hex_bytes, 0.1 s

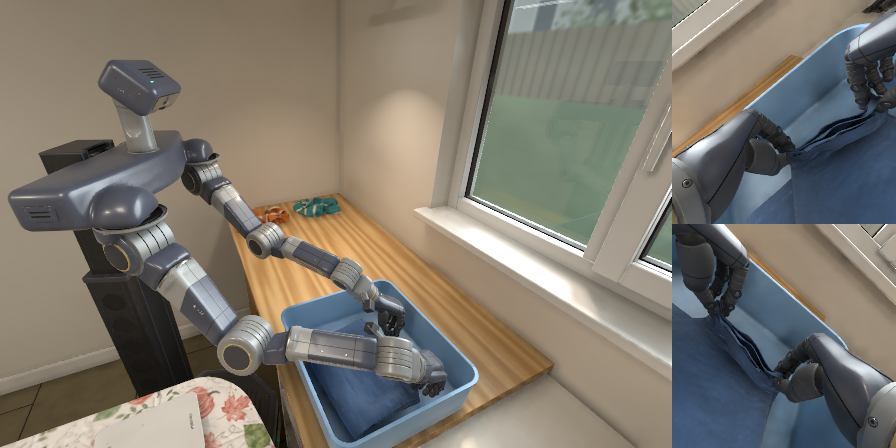R 196 691 491, 0 100 9, 84 -5 54, 0, tips 16 35 125, 22 52 126, 6 49 125, -12 47 122, -28 49 109. L 158 689 639, 8 99 -14, -98 5 -20, 0, tips 14 -39 125, 24 -51 125, 7 -52 127, -12 -47 121, -28 -49 109. Base. Camera 1542, 0 46 89, 100 0 0

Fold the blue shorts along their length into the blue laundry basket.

7F980E80C800800800FFF800800800800800800800800800800800800800800800800800800800800800FE9800800800800800800800800800800800800800800800800800800
